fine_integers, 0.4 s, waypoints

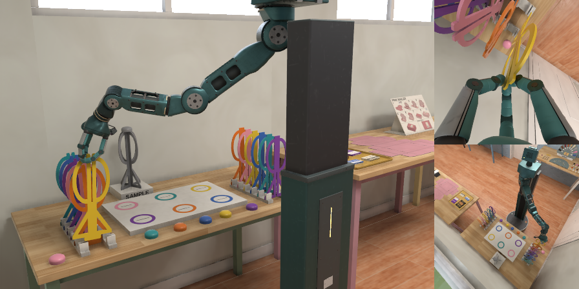R 437 552 1069, 2 42 -91, -100 5 0, 0, tips 0 -11 152, 5 3 150, -5 3 151. Base. Camera -912 999 1416, 78 -59 -22, -61 -79 -2
43715,55166,106928,-19249,20346,4237,0,0,-1121,15227,490,283,14953,-547,316,15099,0,0,0

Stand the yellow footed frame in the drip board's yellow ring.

41486,47448,109610,-23000,17228,4901,2815,0,1655,13391,-2233,-1273,12509,2254,-1285,12499,6,0,3
